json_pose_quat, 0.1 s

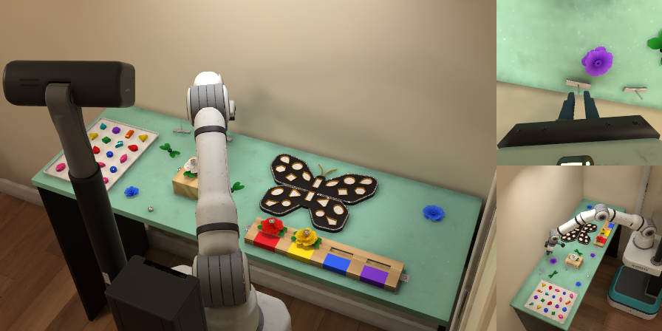R 726 372 61, 33 11 -94, -35 94 -1, 17. Base. Camera -612 -449 1267, 66 36 -66, 44 -90 -5
{"arm": {"position": [0.726, 0.372, 0.061], "rotation": [0.174, -0.177, 0.968, 0.026], "gripper": 0.017}, "base": [0.000, 0.000, 0.000]}

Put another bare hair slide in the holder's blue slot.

{"arm": {"position": [0.728, 0.372, 0.056]}}
